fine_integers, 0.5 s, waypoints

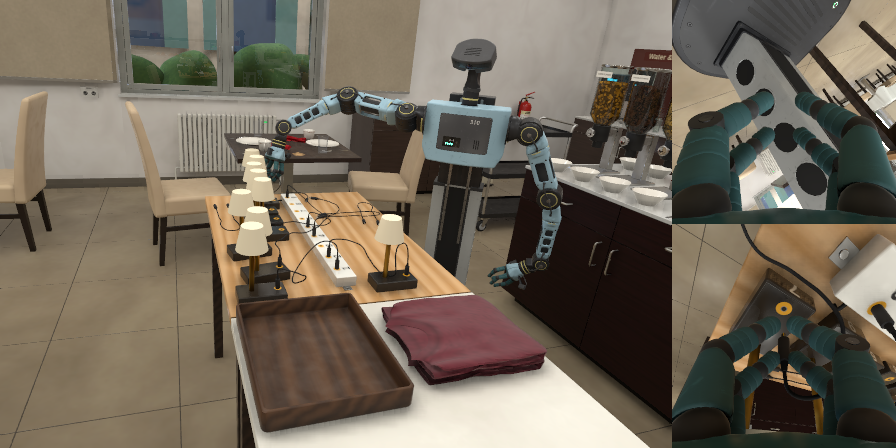R 238 -767 893, 32 -11 -94, 30 95 -1, 4, tips 18 -10 131, 19 10 131, -19 11 131, -19 -11 131. L -26 223 508, -10 -77 -63, 66 -53 53, 17, tips 19 17 131, 19 -17 131, -19 -16 131, -19 17 131. Base. Camera 2051 122 1465, -89 -28 -36, -33 94 7
23802,-76729,89262,4288,27672,-850,397,1834,-1017,13113,1857,999,13108,-1857,1132,13148,-1857,-1126,13146,-2641,22274,50786,21743,7722,-4940,1722,1856,1682,13122,1857,-1661,13112,-1857,-1645,13104,-1857,1672,13108,0,0,0

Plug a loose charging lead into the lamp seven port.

22769,-76436,87985,4301,27463,-623,401,1834,-1017,13110,1857,982,13127,-1857,-1567,11649,-1857,1377,11747,-2663,22310,50780,21740,7716,-4934,1763,1856,1638,13068,1857,-1719,13058,-1857,-1676,13113,-1857,1653,13109,12,19,-1
